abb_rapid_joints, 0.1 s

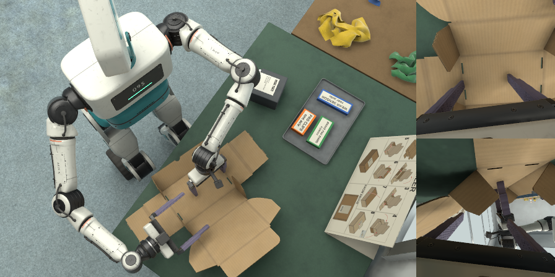R joints 52 37 -44 63 136 -79 111, 551 -110 922, -2 99 -14, -96 2 27, 128. L joints 100 12 -108 86 97 -74 73, 484 15 816, 8 0 -100, 1 -100 0, 127. Torso joints 276. Base. Camera 773 -208 2346, -26 20 -94, 64 77 -1
T_ROB_R: MoveAbsJ [52.0,36.9,-43.9,63.0,135.7,-78.9,110.9], vmax, fine, tool0;
T_ROB_R: g_MoveTo 128.0;
T_ROB_L: MoveAbsJ [100.0,11.6,-108.0,86.3,96.6,-73.6,73.4], vmax, fine, tool0;
T_ROB_L: g_MoveTo 127.1;
Set_torso [275.5];
Set_base [0.0,0.0,0.0];

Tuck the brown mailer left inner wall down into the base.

T_ROB_R: MoveAbsJ [51.5,36.0,-44.1,62.1,135.2,-78.6,110.0], vmax, fine, tool0;
T_ROB_L: MoveAbsJ [99.3,12.4,-108.6,86.7,96.2,-73.0,73.3], vmax, fine, tool0;
T_ROB_L: g_MoveTo 128.0;
Set_base [0.0,-0.2,0.0];
